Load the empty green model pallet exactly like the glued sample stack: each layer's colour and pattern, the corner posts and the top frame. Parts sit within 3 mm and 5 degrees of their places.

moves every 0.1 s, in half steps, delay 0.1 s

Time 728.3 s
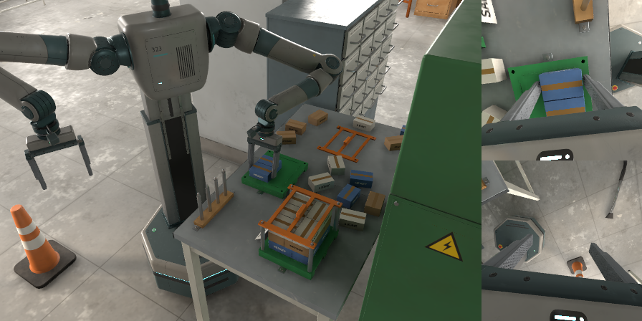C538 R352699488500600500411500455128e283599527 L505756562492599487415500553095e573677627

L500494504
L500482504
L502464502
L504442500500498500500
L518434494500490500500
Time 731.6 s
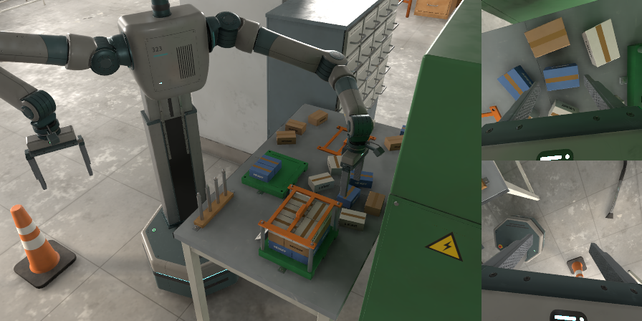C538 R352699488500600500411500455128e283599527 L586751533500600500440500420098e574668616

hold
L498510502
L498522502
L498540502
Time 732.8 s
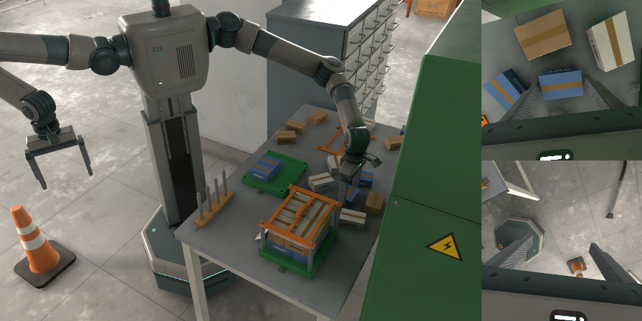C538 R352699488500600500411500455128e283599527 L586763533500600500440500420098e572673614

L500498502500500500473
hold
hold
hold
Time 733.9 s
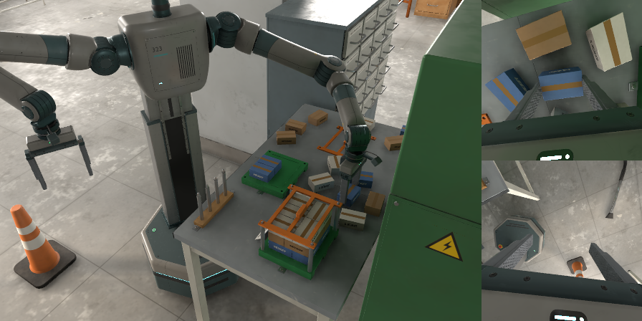C538 R352699488500600500411500455128e283599527 L586760533500600500440500420084e572672615

L418420535500498500500
L389434545500496502500
L373448553500494502500
L361464554
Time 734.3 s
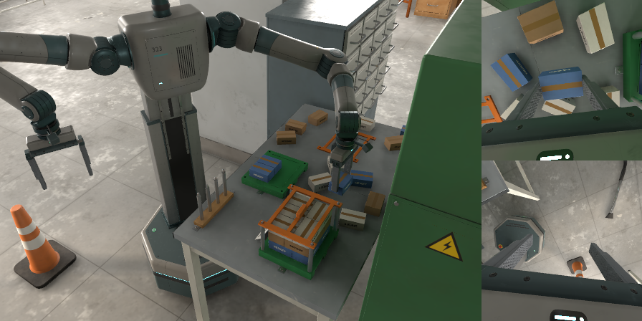C538 R352699488500600500411500455128e283599527 L576748537501600499441500419084e575667621

L357474556500494502500
L355482556e500506514
L357486556502494502500e498508504
L359488554e496512494
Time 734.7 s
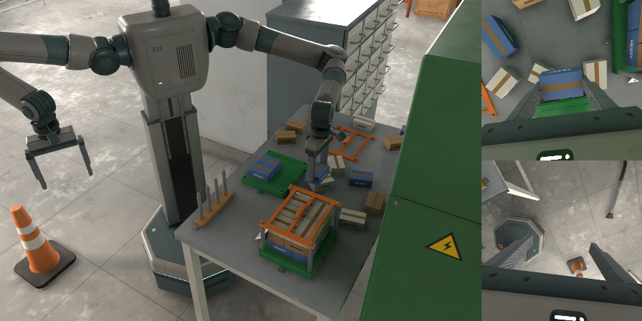C538 R352699488500600500411500455128e283599527 L554743544501600499444500417084e576667627

L365488552502496502500e494516486
L381494547500496502500
L402500539500496502500
L432508529
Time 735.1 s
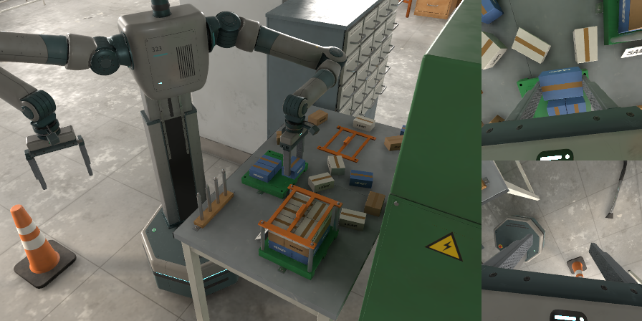C538 R352699488500600500411500455128e283599527 L533742552501600499445500416084e575669626

L456514519
hold
L490506506
hold
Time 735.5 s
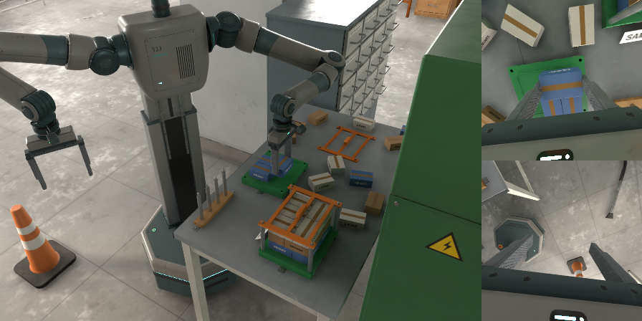C538 R352699488500600500411500455128e283599527 L524743555500600499447500415084e574672624

hold
hold
L498508502500498500500
L498520502
L496534502
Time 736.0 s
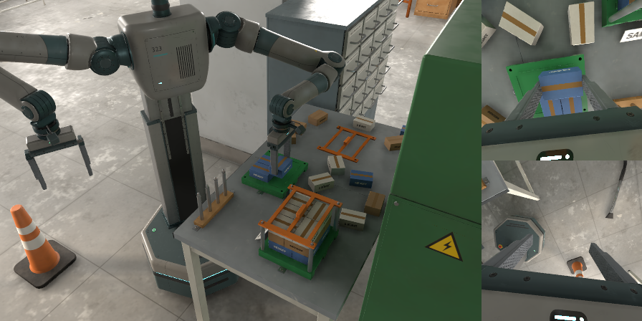C538 R352699488500600500411500455128e283599527 L523744555500600499447500415084e574673624

L496542502
L496542504
L496540506500500500500
L496532506
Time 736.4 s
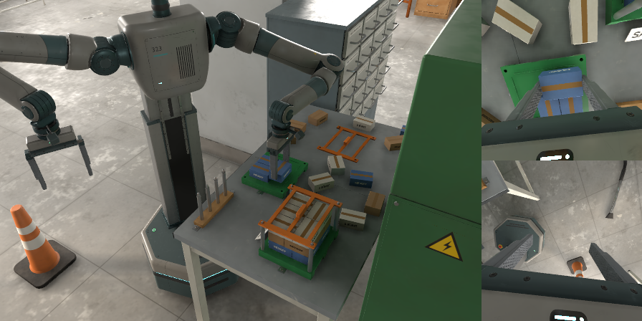C538 R352699488500600500411500455128e283599527 L523750555500600500447500415084e573675624

L496526504
L498516502
L500510502
hold
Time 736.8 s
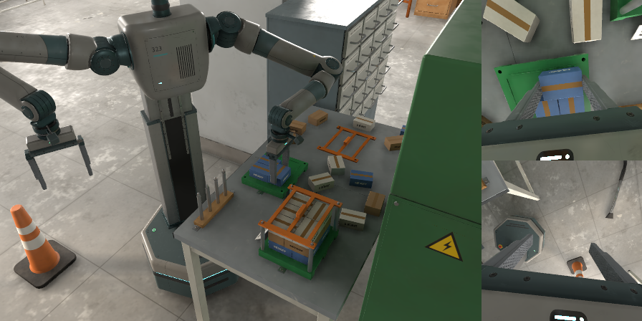C538 R352699488500600500411500455128e283599527 L522755556500600500447500415084e572678624

hold
hold
L500500502500500500511
hold
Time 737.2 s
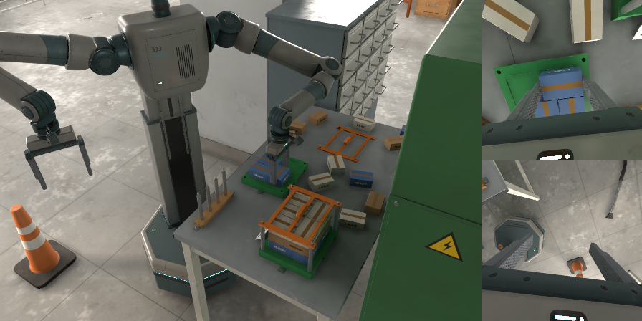C538 R352699488500600500411500455128e283599527 L522756556500600500447500415084e572678624

hold
hold
L500492502
L500480502
L504462502
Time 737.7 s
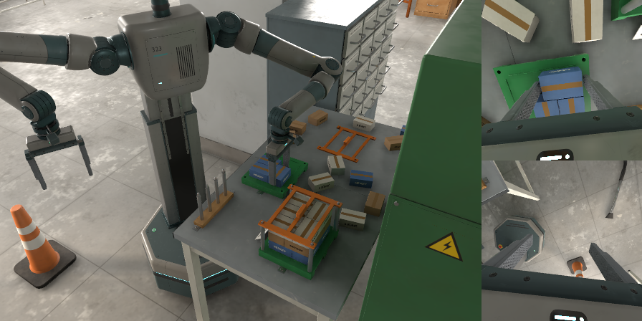C538 R352699488500600500411500455128e283599527 L522755556500600500447500415095e572678624

L508442502500504502500
L526436502500512502500
L552442503502524502500
L580458503504536504500e522446528
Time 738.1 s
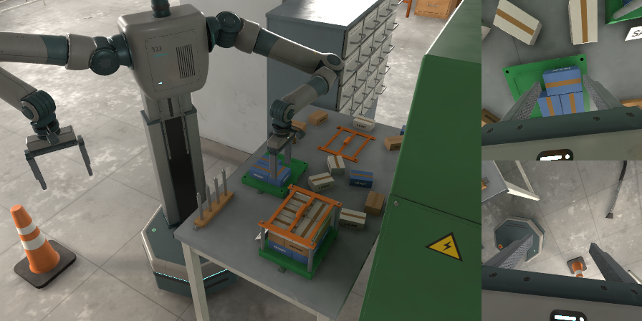C538 R352699488500600500411500455128e283599527 L524747556500600500444500417095e573675625

L600476503504544504500e522448538
L612490503504550504500
L616498503504552504500
L618504503506554504500
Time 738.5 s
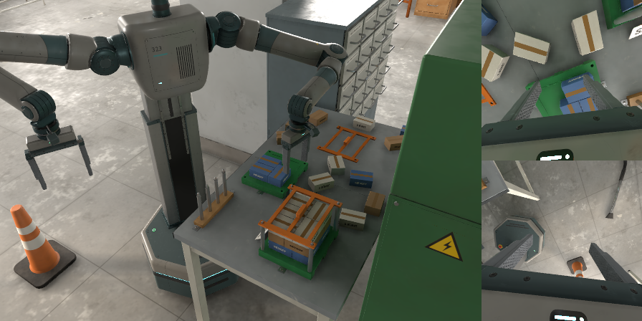C538 R352699488500600500411500455128e283599527 L540743556498600503426500432095e576667630

L618506501506554504500
L618508501504554502503
L620508503504554502500
L620508503504554502500
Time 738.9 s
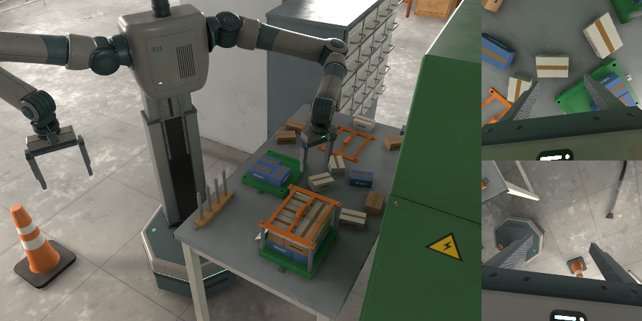C538 R352699488500600500411500455128e283599527 L558745556497600507410500457098e578663634

L620508503506554500500
L620508503506554500500
L620508503506554500500
L618510503506552498500
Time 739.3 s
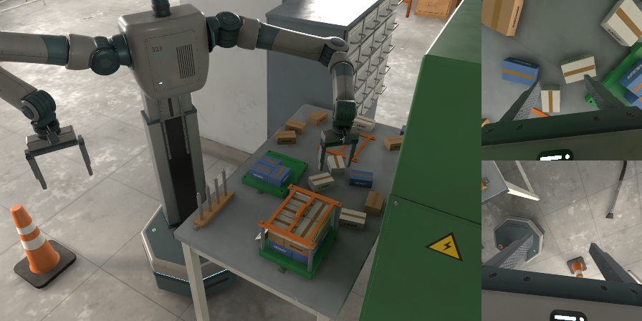C538 R352699488500600500411500455128e283599527 L577746557498599511401499485098e578661633

L616510501506552498500
L606510501504548498500
L592512501504542498500
L570516503504532498500
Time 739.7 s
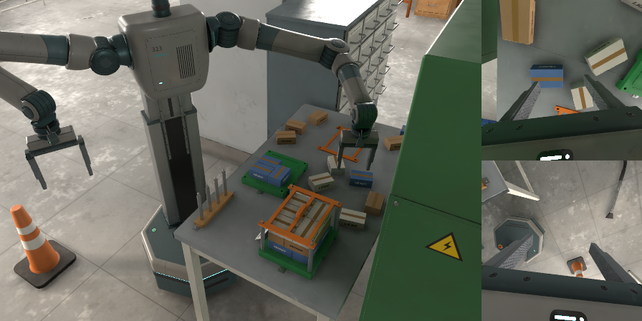C538 R352699488500600500411500455128e283599527 L595748557501599514401499512098e578661630

L548520503502522496500
L528516502
L512510502
hold
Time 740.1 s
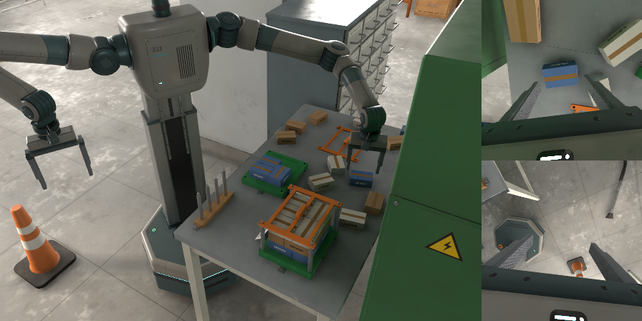C538 R352699488500600500411500455128e283599527 L603751558504599515403500524098e577662626

hold
hold
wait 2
L500510502
L500524504
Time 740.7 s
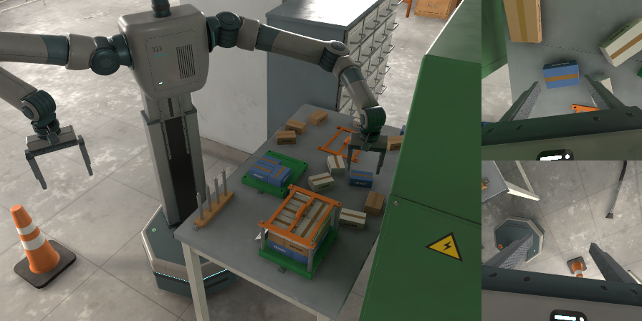C538 R352699488500600500411500455128e283599527 L603752558504599515403500525098e577662627

L500540504
L498548504500502500500e494516482
L498548502
L498542500
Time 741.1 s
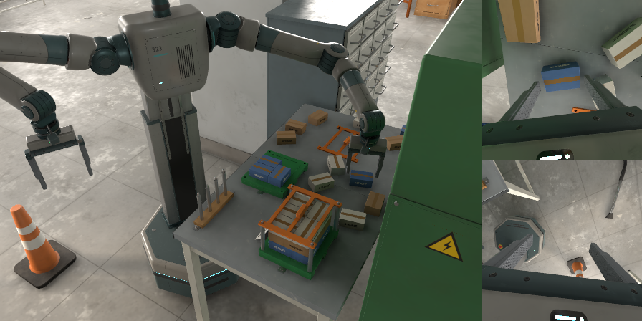C538 R352699488500600500411500455128e283599527 L604757558504599515403500525098e577664626

L498528500500500500500
L500518502
hold
hold
